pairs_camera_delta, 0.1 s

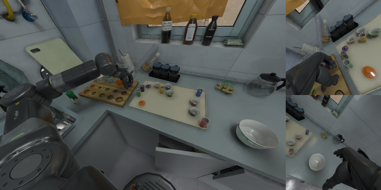R 429 62 201, 8 71 70, 52 -63 58, 96, tips 15 -12 123, 21 106 124, 4 106 125, -13 107 122, -28 104 102. L -89 -59 600, 8 71 70, -37 68 -64, 21, tips 15 -29 124, 24 -64 125, 6 -65 125, -10 -40 65, -21 -39 59. Base. Head 32 37. Camera 1274, -8 -71 -70

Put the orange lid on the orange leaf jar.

R: rotation rx=+0.1 ry=+0.0 rz=+0.0 | L: position x=+40 y=+32 z=-19 rotation rx=+0.1 ry=+1.8 rz=+1.8 grip=+1 thumb thumb_x=+0 thumb_y=+0 thumb_z=+0 index index_x=+1 index_y=-1 index_z=+0 middle middle_x=+0 middle_y=+0 middle_z=+0 ring ring_x=+0 ring_y=+0 ring_z=+1 little little_x=+0 little_y=+0 little_z=+0 | base forward=+0 left=+0 turn_left=+0.0
